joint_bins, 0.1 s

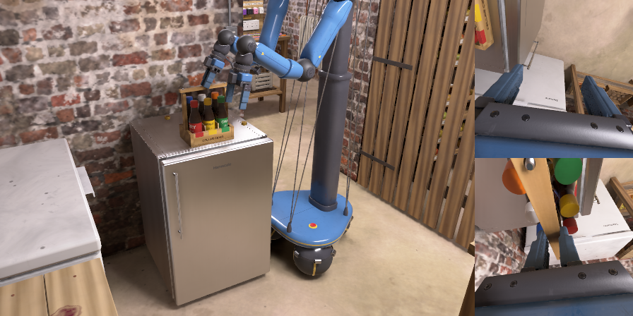R joints -20 19 105 -12 -97 20, 599 -79 1111, 48 -5 -88, 9 100 -1, 21. L joints 0 28 94 0 -109 0, 621 215 1110, 23 0 -97, 0 100 0, 94. Torso joints 831. Base. Camera 1426 1537 1626, -47 -77 -44, -85 53 -1

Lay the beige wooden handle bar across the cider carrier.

128 127 127 128 129 128 0 128 128 128 128 128 128 255 128 128 128 128
